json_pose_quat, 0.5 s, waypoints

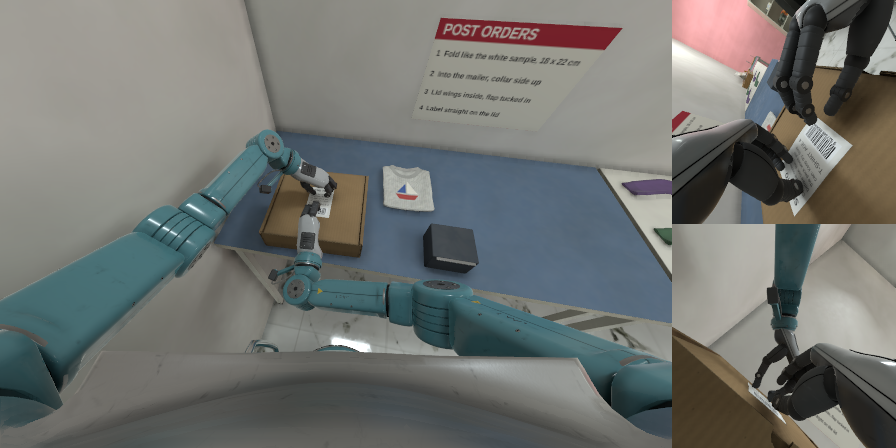R 487 70 102, 83 -8 -55, 55 -6 84, 16, tips 13 41 123, 21 72 125, 4 72 125. L 588 57 96, 30 -8 -95, 14 99 -4, 25, tips 16 -27 125, 21 -67 126, 4 -67 125. Base. Camera 117 0 620, 56 1 -83, 1 -100 0
{"right": {"position": [0.487, 0.070, 0.102], "rotation": [0.351, 0.653, 0.589, 0.320], "gripper": 0.016, "thumb": [0.013, 0.041, 0.123], "index": [0.021, 0.072, 0.125], "middle": [0.004, 0.072, 0.125]}, "left": {"position": [0.588, 0.057, 0.096], "rotation": [0.155, 0.066, 0.985, -0.030], "gripper": 0.025, "thumb": [0.016, -0.027, 0.125], "index": [0.021, -0.067, 0.126], "middle": [0.004, -0.067, 0.125]}, "base": [0.000, 0.000, 0.000]}

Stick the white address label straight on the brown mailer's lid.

{"right": {"position": [0.487, 0.071, 0.102], "thumb": [0.013, 0.041, 0.122], "index": [0.020, 0.072, 0.125], "middle": [0.004, 0.071, 0.125]}, "left": {"position": [0.543, 0.064, 0.101], "rotation": [0.116, 0.068, 0.991, -0.009], "gripper": 0.026, "thumb": [0.016, -0.026, 0.124]}}
